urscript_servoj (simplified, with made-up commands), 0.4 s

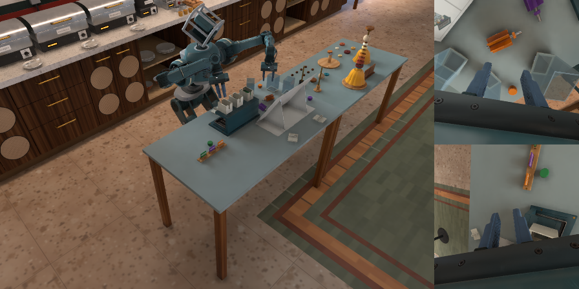R joints 128 53 -96 114 -89 100 130, 450 -253 309, 46 -19 -87, -86 -34 -38, 22. L joints 109 65 -96 117 102 -96 -4, 390 279 163, 0 0 -100, -83 -56 0, 50. Torso joints 294. Base. Camera 1575 -1440 1362, -53 53 -66, 72 69 -2
right: servoj([2.2334, 0.9243, -1.6692, 1.9899, -1.5506, 1.7380, 2.2641])
right: rq_move(203)
left: servoj([1.8976, 1.1358, -1.6803, 2.0393, 1.7787, -1.6759, -0.0663])
left: rq_move(139)
set_torso([0.294])
set_base([0.000, 0.000, 0.0000])

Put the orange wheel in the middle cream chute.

right: servoj([2.2320, 0.9255, -1.6700, 1.9927, -1.5521, 1.7365, 2.2657])
left: servoj([1.7988, 1.0418, -1.7193, 2.0596, 1.7011, -1.5586, -0.5875])
left: rq_move(184)
set_torso([0.295])
set_base([0.000, 0.000, -0.0004])
